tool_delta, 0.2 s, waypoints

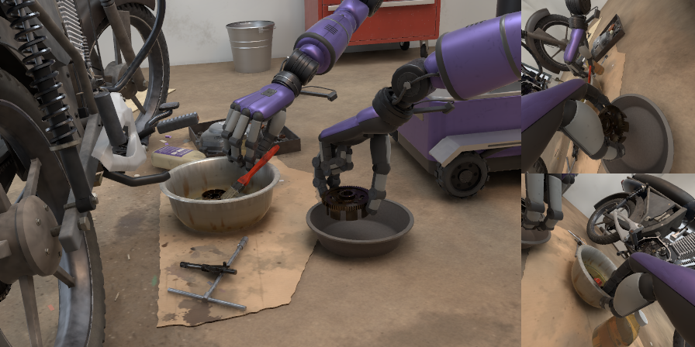R -62 593 1574, -33 92 -19, -57 -36 -74, 4, tips 27 68 216, 36 94 219, 7 101 219, -21 111 213, -48 96 191. L 184 591 1298, -18 97 -16, 62 -1 -78, 113, tips 26 -11 218, 42 -148 219, 10 -154 219, -18 -76 98, -39 -74 89. Camera 701, -2 37 93, 100 6 0

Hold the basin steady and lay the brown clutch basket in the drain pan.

R500500499502500501496t503529489i499479491m500490496r500495499l500500500 L517514529501501501485t501461496i498518499m500520497r500500500l501500500
